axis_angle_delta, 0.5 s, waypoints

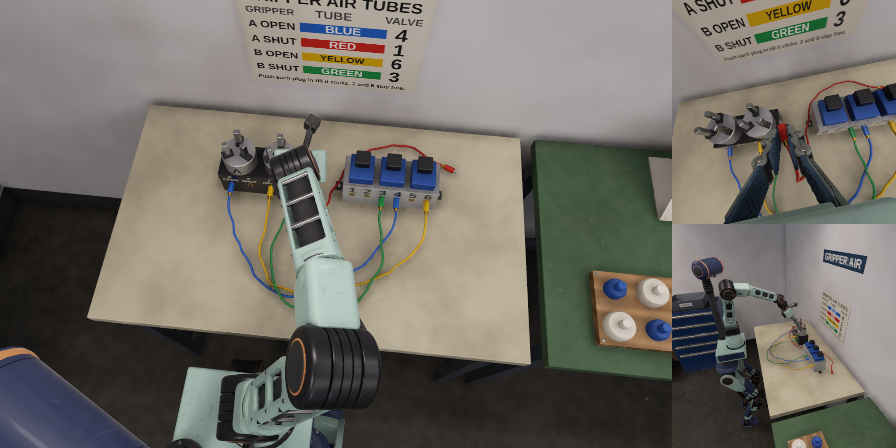R 541 -31 241, 53 4 -85, 9 -100 0, 14. Base. Camera 13 -144 1186, 38 3 -92, 11 -99 1

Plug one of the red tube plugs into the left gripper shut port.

position: -5.1 9.6 -1.6; rotation: -0.14 0.95 -0.28 4.3; gripper: 0.0
base: 0.0 0.0 0.0
